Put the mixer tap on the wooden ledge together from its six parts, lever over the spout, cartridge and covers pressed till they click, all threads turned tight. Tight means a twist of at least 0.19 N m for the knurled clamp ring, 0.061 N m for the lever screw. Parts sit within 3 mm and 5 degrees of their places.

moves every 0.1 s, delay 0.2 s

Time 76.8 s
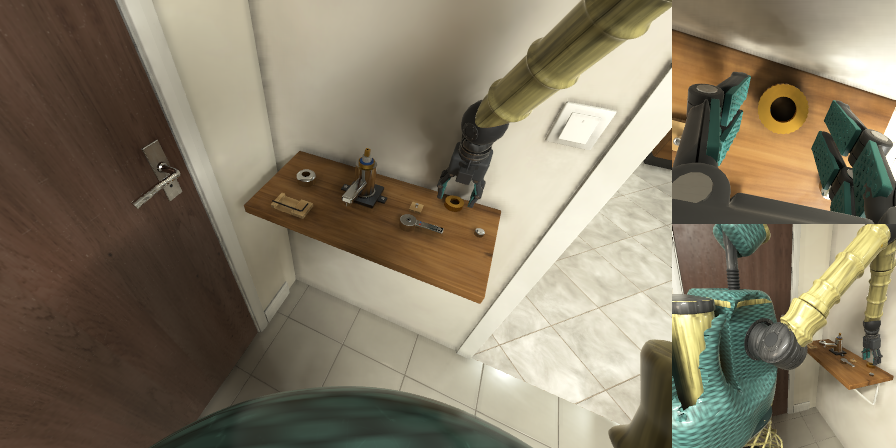C547 R578631404510597520590500455067e586479322 E496547

R500512500e500507508
R500513500e499507508
R500510499
R499506500
R499502500
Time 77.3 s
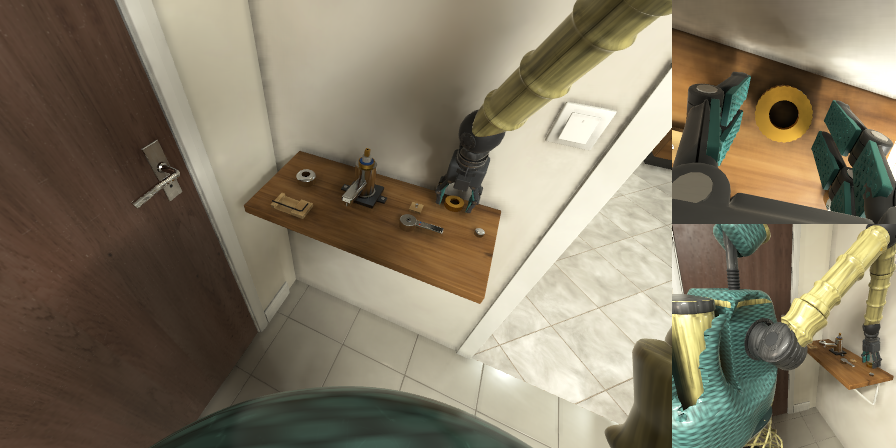C547 R578637404510597520590500455067e586482326 E496547

hold
hold
R500500500500500500460
R499500500500500500460
R499499500500500500460
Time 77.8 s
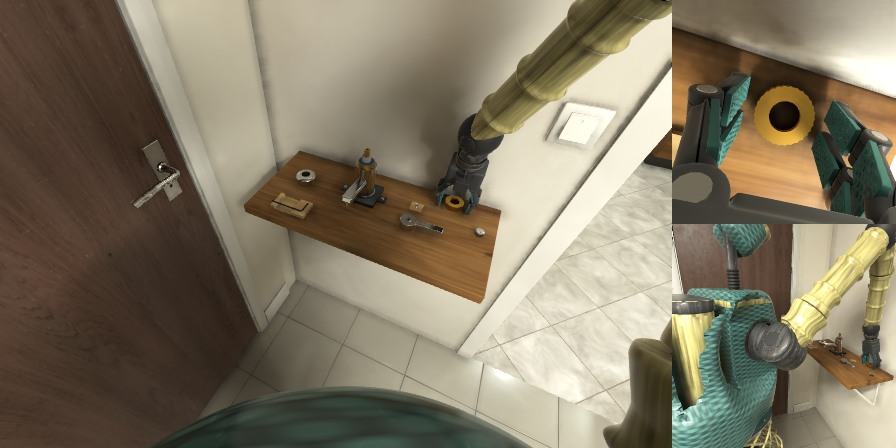C547 R578638404510597520590500455067e585482327 E496547

R500499500500500500460
R500500500500500500490
R500500500500500500490
R499500500500500500490
hold
hold
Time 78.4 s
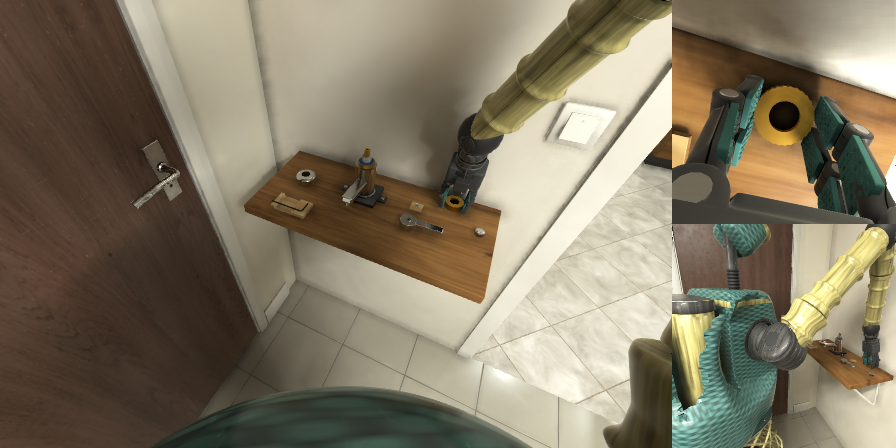C547 R578638404510597520590500455046e585482327 E496547

hold
hold
R500492499
R499482500
R497468501500498500500
R494458501500496500500
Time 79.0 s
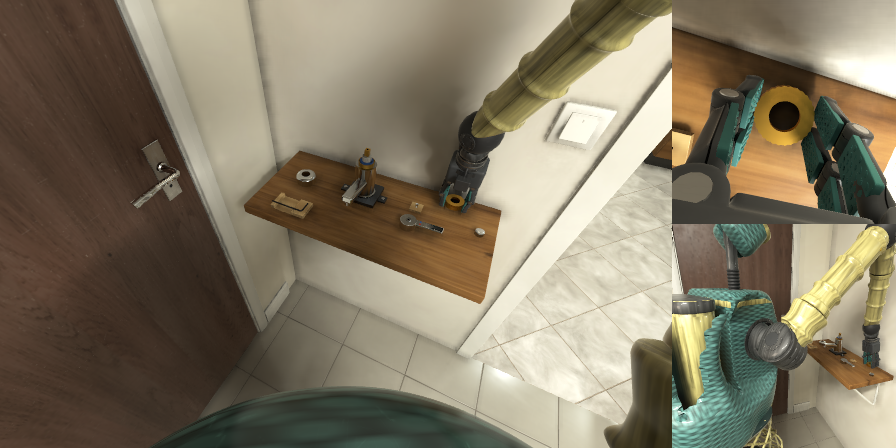C547 R578636403510597520590500455046e585482326 E496547

R488453502500492500500e523485471
R481454504499487500500
R474458506499481500500
R467464507500476500500
R460470508500472500500
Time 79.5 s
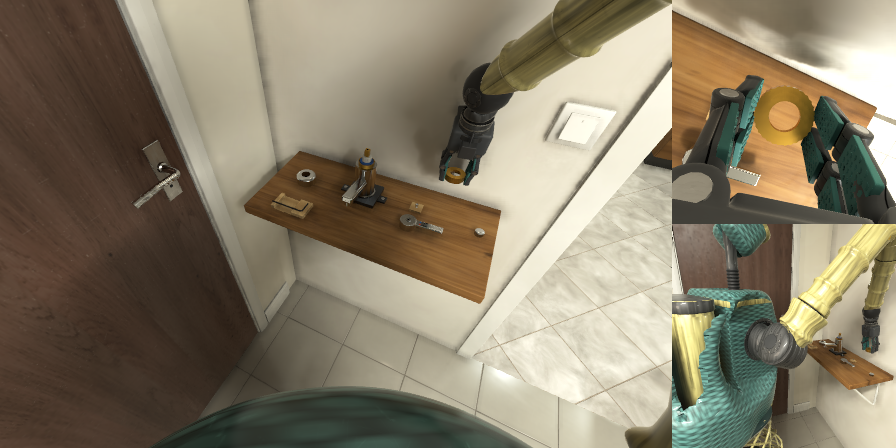C547 R573615405508597521595500467046e594474313 E496547

R455476509500469501500e525514503
R453484510500467501500e524521511
R452490511500465501500
R450494511500465501500
R448497510500464501500
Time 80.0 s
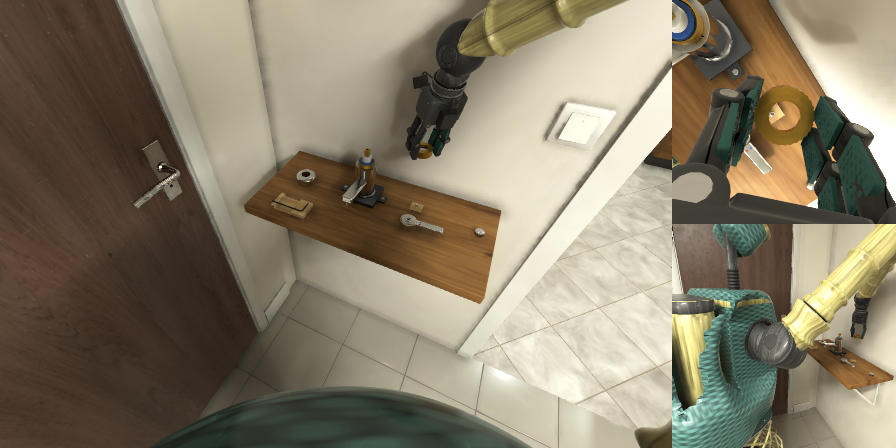C547 R548599410495597522596499528046e605478311 E496547

R450501509500465501500e504530531
R455505509500468501500
R468512506500477502500
R481518502500487501500
R491516501500494501500
